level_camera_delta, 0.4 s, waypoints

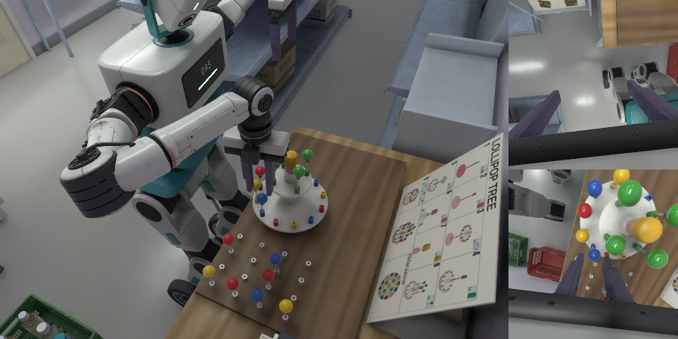R -25 648 551, 1 100 0, 95 0 -31, 36. L 60 565 1052, 0 100 0, -40 0 -92, 128. Base. Camera 823, -4 73 68, 100 6 0

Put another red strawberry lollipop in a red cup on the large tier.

R459489459500487500503 L500500500 B499500500
